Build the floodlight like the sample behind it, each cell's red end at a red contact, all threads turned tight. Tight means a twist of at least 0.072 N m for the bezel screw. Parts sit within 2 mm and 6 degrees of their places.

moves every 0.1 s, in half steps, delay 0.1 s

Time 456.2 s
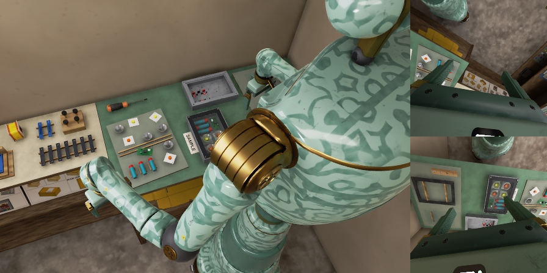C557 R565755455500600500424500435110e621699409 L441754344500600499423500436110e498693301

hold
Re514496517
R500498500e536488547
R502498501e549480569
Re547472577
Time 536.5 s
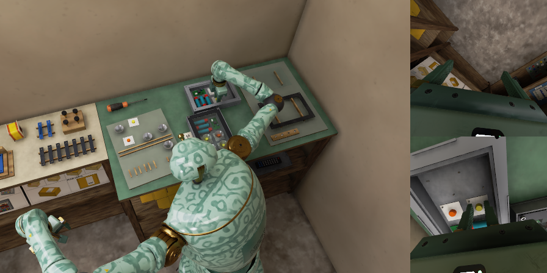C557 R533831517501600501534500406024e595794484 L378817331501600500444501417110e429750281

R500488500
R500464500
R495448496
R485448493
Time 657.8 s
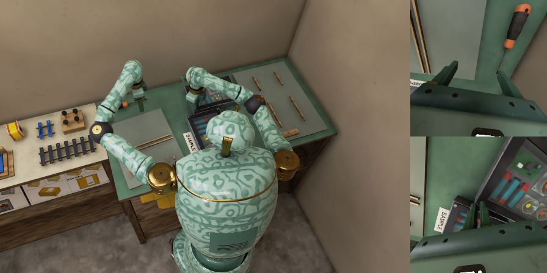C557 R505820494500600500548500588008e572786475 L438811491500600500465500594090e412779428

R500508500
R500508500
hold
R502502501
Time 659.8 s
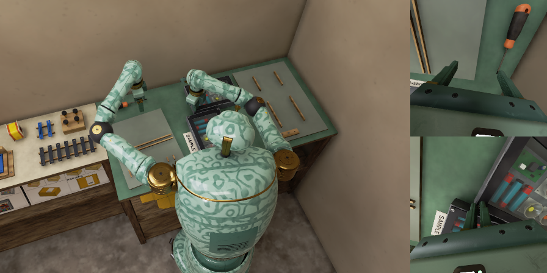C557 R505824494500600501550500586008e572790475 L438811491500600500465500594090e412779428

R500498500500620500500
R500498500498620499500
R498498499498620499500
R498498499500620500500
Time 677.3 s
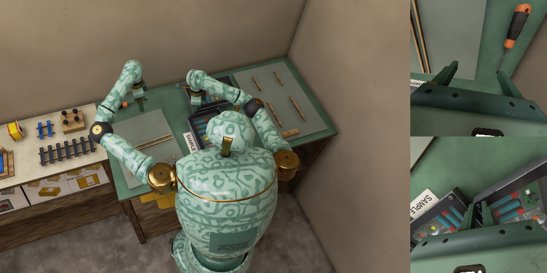C557 R505824494500600501487499599015e571793475 L438811491500600500465500594090e412779428

R501498498500566500500
R501498498500614500500
R501498498500624500497
R501498498500626500507
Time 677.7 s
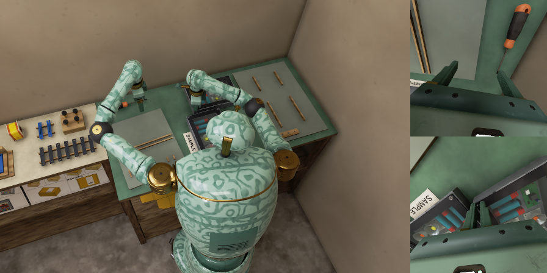C557 R505824494500600501509499600009e572790475 L438811491500600500465500594090e412779428

R501498498499624502500
R501498498499624502500
R501498498498624499500
R501498498498624499500
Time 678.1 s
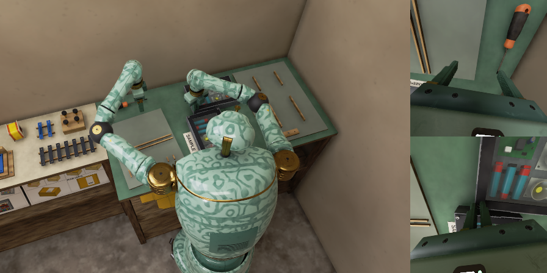C557 R505824494499600501583500555009e575782476 L438811491500600500465500594090e412779428

R501496498498622499500
R501496498499622502500
R501496498499622502500
R501496498498622499500
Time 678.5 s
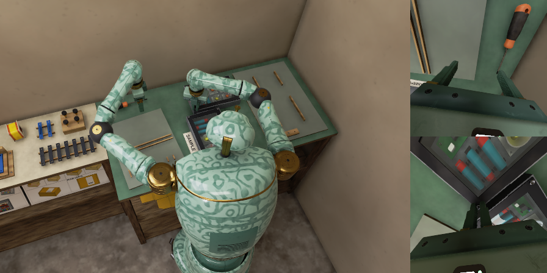C557 R505824494500600501595501470009e576774475 L438811491500600500465500594090e412779428

R501496498498622499500
R501496498498624499500
R501496498499622502500
R501496498499622502500
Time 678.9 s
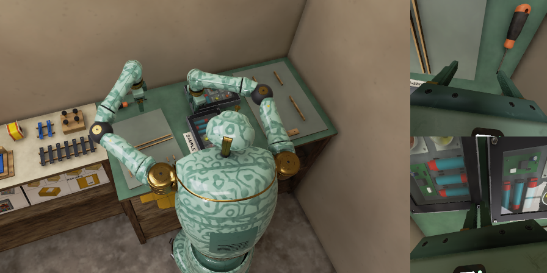C557 R505824494500600500537501407009e575766474 L438811491500600500465500594090e412779428

R501496498498622499500
R500496497498622499500e483456480
R500496497497622500500e489468485
R500496497499622502500e495484493
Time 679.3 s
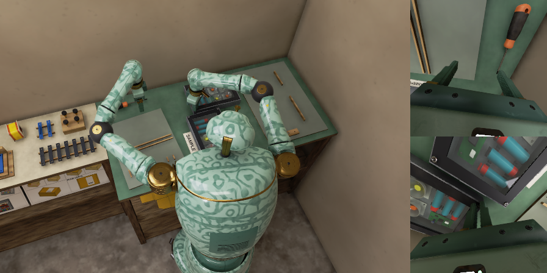C557 R505824495500600501451500413009e574758471 L438811491500600499465500594090e412779428

R500496497499622502500e500498500
R500496497497622500500e500500500
R500496497499622502500e502502501
R500496497499622502500e501496498
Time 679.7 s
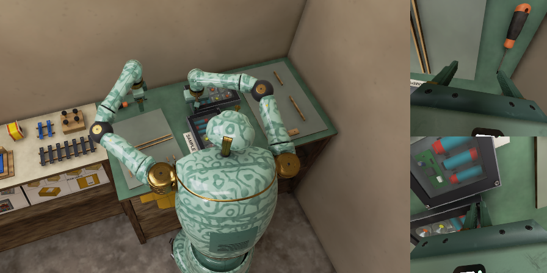C557 R505824495500600501402500483009e573756470 L438811491500600500465500594090e412779428

R500496497499614502500e498496499
R500496497499574502500
hold
hold
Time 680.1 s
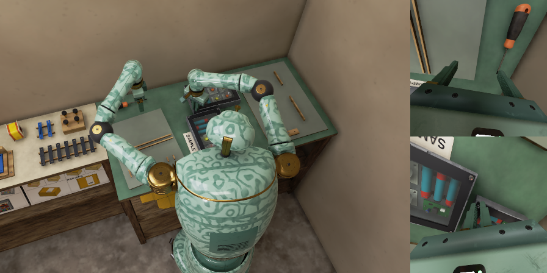C557 R505824495500600501416499554009e573756469 L438811491500600500465500594090e412779428

hold
R500496497500450500510
R500496497501402498507
R503498500501380498500
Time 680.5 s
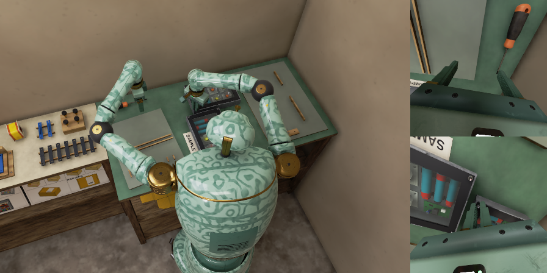C557 R505824494499600501411499545018e573757470 L438811491500600500465500594090e412779428

R502500501501378498500
R500500500501378498500
R501500498500378500500
R501500498500378500500
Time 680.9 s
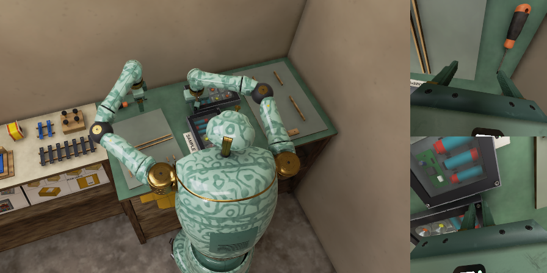C557 R505824495500600501408500460016e575765473 L438811491500600500465500594090e412779428

R501500498503378500500
R500500497503378500500
R501500498503378500500
R501500498500378500500
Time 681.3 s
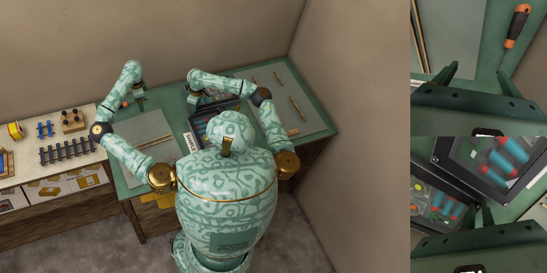C557 R505824494499600501473500404016e576774475 L438811491500600500465500594090e412779428

R501500498501378498500
R500500497501378498500
R501498498503378500500
R500498500502378501500
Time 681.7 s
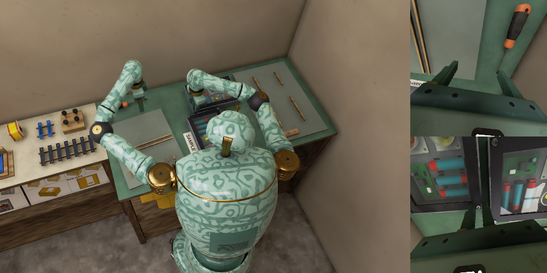C557 R505824494500600500557500418016e574782476 L438811491500600500465500594090e412779428

R501500498500378500500
R501500498501378498500
R500500497503378500500
R498500499502378501500e494516498
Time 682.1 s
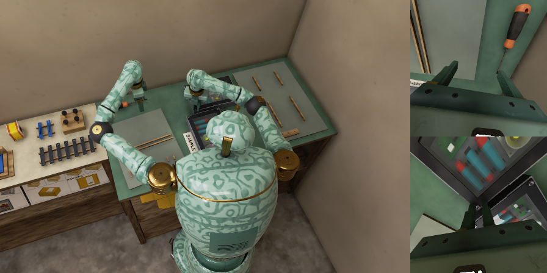C557 R505824494500600500600500493016e572789475 L438811491500600500465500594090e412779428

R500498500502378501500e500500500
R502498501503378500500e502496501
R501498498501378498500e500500500
R501500498500378500500e500502500
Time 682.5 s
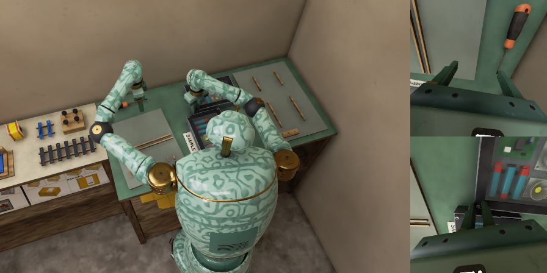C557 R505824495500600501569499572016e572791475 L438811491500600500465500594090e412779428

R500498497500378500500e498508499
R501498498502376501500
R498500499500392500485
R500500500500474500500
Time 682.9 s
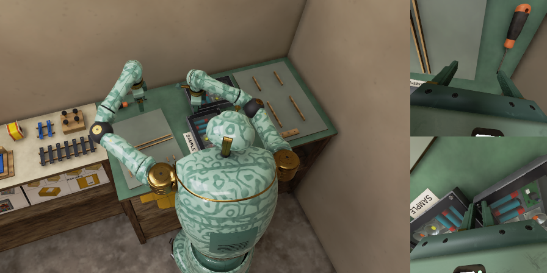C557 R505824494500600501487499599016e571793475 L438811491500600500465500594090e412779428

R500498497500562500500
R500498497500608500500
R498498499500620500500
R500498500500620500500
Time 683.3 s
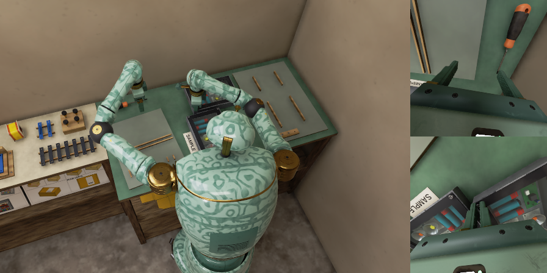C557 R505824494500600501507499600008e572791475 L438810491500600500465500594090e412779428

R500498500499618502500
R500498500499618502500
R500498500500618500500
R500498500498616499500
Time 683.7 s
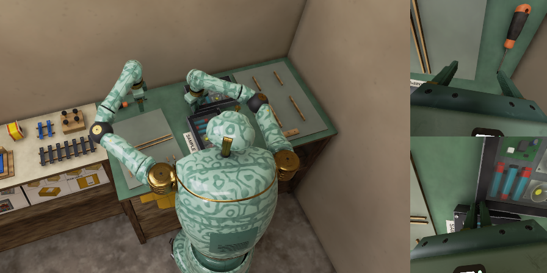C557 R505824494499600501580500560008e575783476 L438811491500600500465500594090e412779428

R502498501498616499500
R502496501500618500500
R502496501500618500500
R502496501500618500500
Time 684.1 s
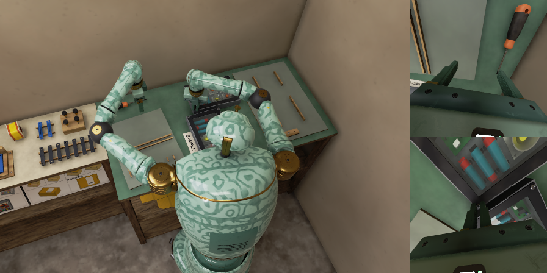C557 R505824494500600500598500479008e575775475 L438811491500600500465500594090e412779428

R502496501500618500500
R502496501498616499500
R503496500497608500500
R503496500500570500500
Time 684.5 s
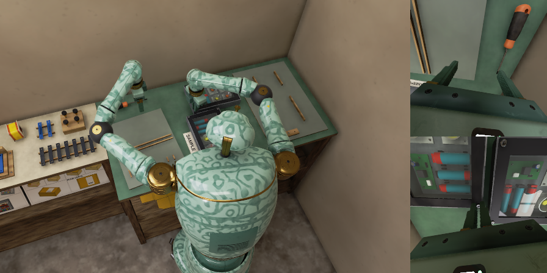C557 R505824494500600500549500413008e575768474 L438811491500600500465500594090e412779428

R503496500500528500500
hold
hold
R503496500500532500500
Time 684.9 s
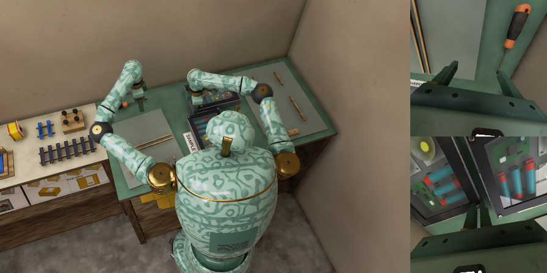C557 R505824494499600500519500402008e575765473 L438811491500600500465500594090e412779428

R503496500500564500500
R503496500498580499500
R501496498498578499500
R503496497500560500500
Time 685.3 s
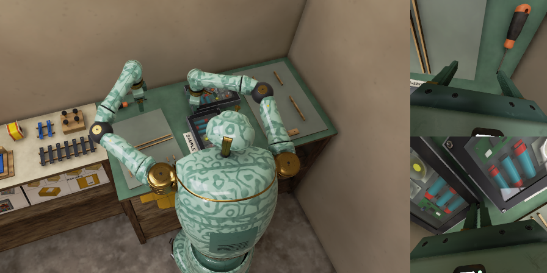C557 R505824495499600501482500402008e574762472 L438811491500600500465500594090e412779428

R503496497500540500500
R503496497498528499500e497484492
R503496497498526499500
R503496497500526500500
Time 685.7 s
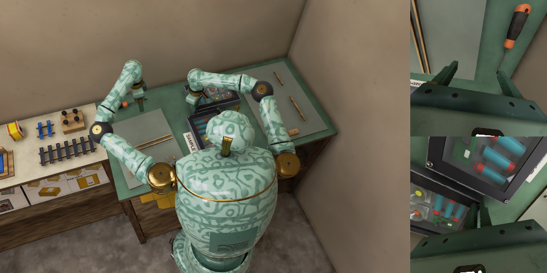C557 R505824495499600501450500413008e574758471 L438811491500600499465500594090e412779428

R503496497500530500500
R501496496499548502500e498494499
R501496496497568500500e498498499
R501496496497580500500e500500500
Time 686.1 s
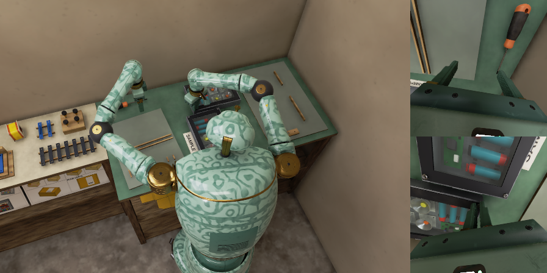C557 R505824495499600501429500429008e573757470 L438811491500600500465500594090e412779429

R501496496499578502500e503498500
R501496496499560502500e503502503
R501496496497540500500
R501498498500486500500e500500500
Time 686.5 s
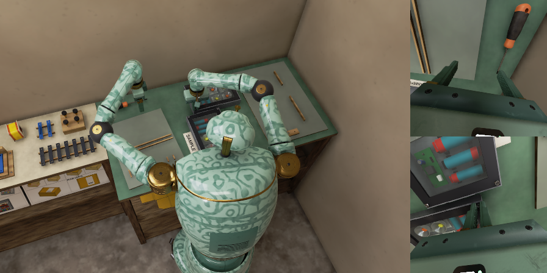C557 R505824495499600501403500474008e573757470 L438811491500600500465500594090e412779429

hold
hold
hold
hold
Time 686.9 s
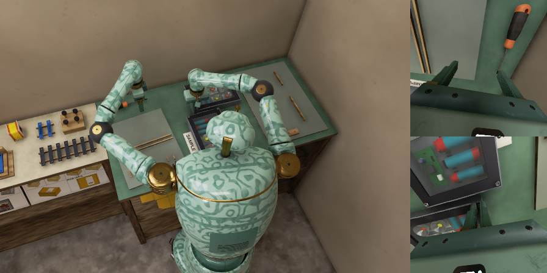C557 R505824495499600501405500468008e573757470 L438811491500600500465500594090e412779428

R500498497500542500500e498498499
R500496497500582500500e498498499
R498496496499600502500e498496499
R498496496499594502500e497500500
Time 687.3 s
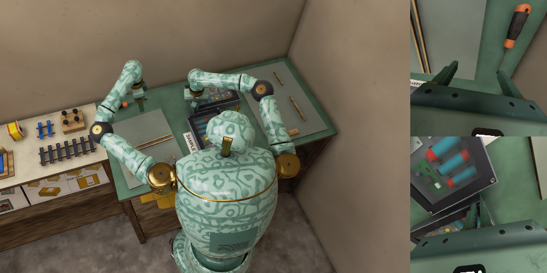C557 R505824495500600502400500496008e573756470 L438811491500600500465500594090e412779428

R498496496499562502500
hold
hold
hold
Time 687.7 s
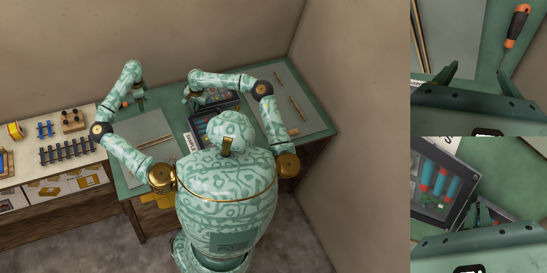C557 R505824495500600502408499540008e573756470 L438811491500600500465500594090e412779428

R498496499500452500510
R498496499500404500508
R501498498503380500500
R501500498503378500500
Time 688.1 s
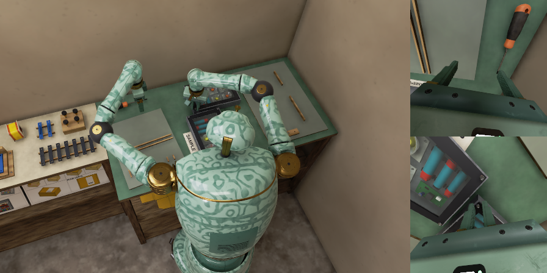C557 R505824494500600501400499509015e574759471 L438811491500600500465500594090e412779428

R501500498503378500500
R501500498501380498500
R501500498501380498500
R498500499503380500500
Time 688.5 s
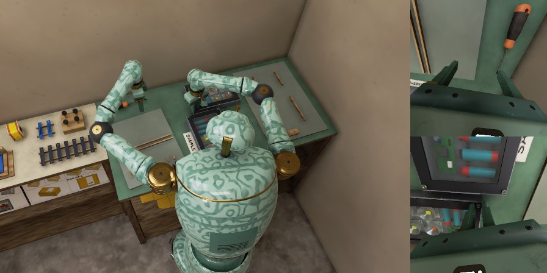C557 R505824494499600501430500429015e576768474 L438811491500600500465500594090e412779428

R500500500503380500500
R501500498501380498500
R501500498501380498500
R500500497503380500500
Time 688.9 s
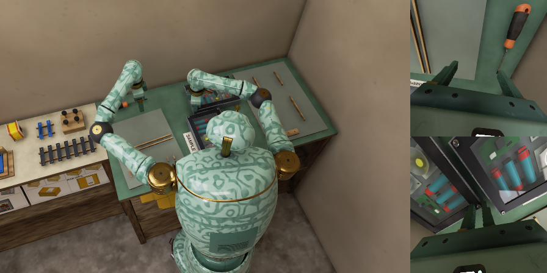C557 R505824494499600501509501400015e576776476 L438811491500600500465500594090e412779428

R500498497503380500500
R501498498503380500500
R501500498501380498500
R501500498501380498500
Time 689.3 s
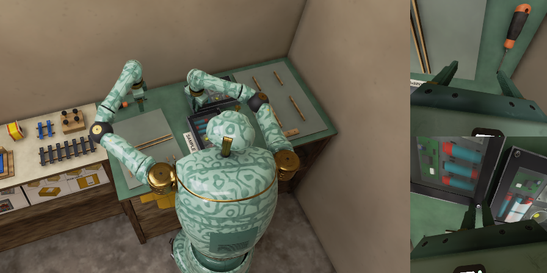C557 R505824494499600501582501443015e575784476 L438811491500600500465500594090e412779428

R501500498503380500500
R501500498502380501500
R500500500500380500500e493516496
R500498500501380498500e496502499
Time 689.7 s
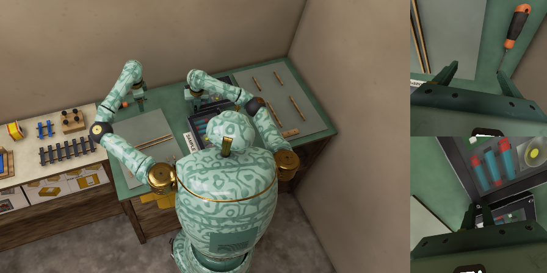C557 R505824494499600500597501526015e572791475 L438811491500600500465500594090e412779428

R500498500503380500500e500500500
R500498497502380501500e500502500
R500498497502380501500e500500500
R501500498503388500485
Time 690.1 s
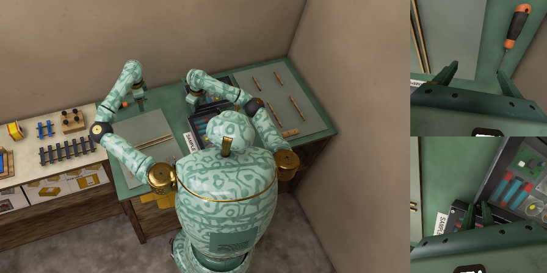C557 R505824494500600500542500591015e572791475 L438811491500600500465500594090e412779428

R501500498501428498500
R501500498500472500500
hold
hold
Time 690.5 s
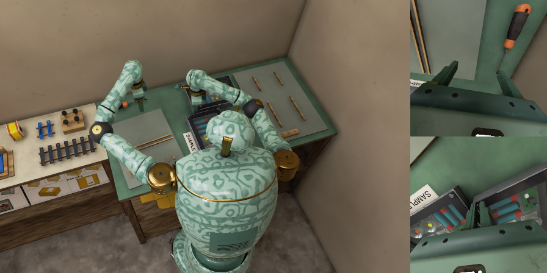C557 R505824494500600501490499599008e571793474 L438811491500600500465500594090e412779428

hold
R500500497500532500500
R500500497500566500500
R500500497497580500500
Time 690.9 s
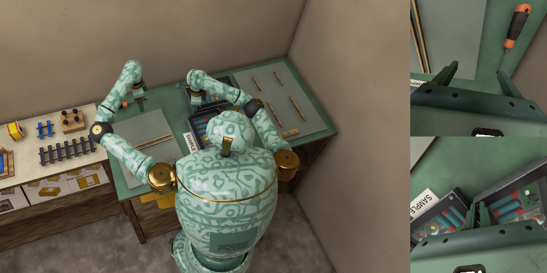C557 R505824494499600501504499600008e571792475 L438811491500600500465500594090e412779428

R501500498497578500500
R501500498500560500500
R501500498500540500500
R500500500500528500500
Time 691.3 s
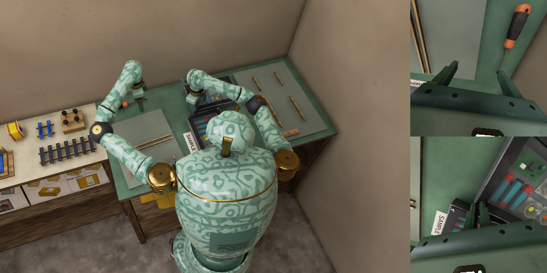C557 R505824494499600501550499586008e573787476 L438811491500600500465500594090e412779428

R501498498500490500500
hold
hold
hold
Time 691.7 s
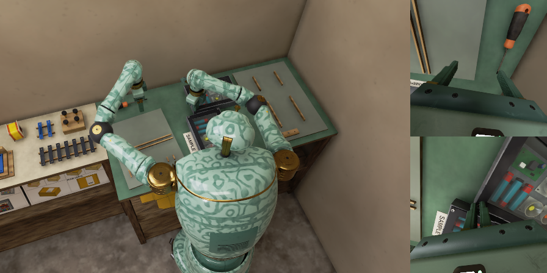C557 R505824494499600501549500587007e573787476 L438811491500600500465500594090e412779428

hold
R500498500500540500500
R500500500500582500500
R501500498500602500500
R501500498498596499500
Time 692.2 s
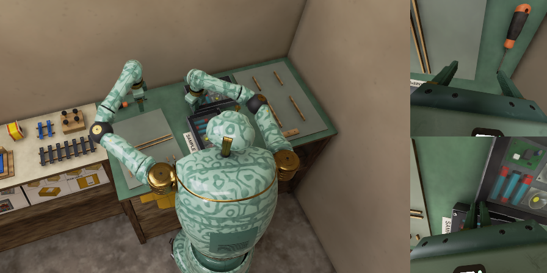C557 R505824494499600501571500570008e574785476 L438810491500600500465500594090e412779428

R501500498498562499500
R500500500500524500500
hold
hold
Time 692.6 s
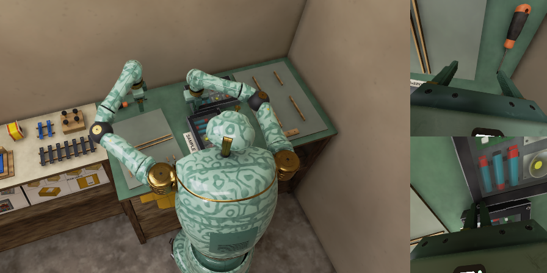C557 R505824494500600501595500531008e575780476 L438811491500600500465500594090e412779428

R500500500500524500500
R500500500500548500500
R501500498500560500500
R501500498500560500500
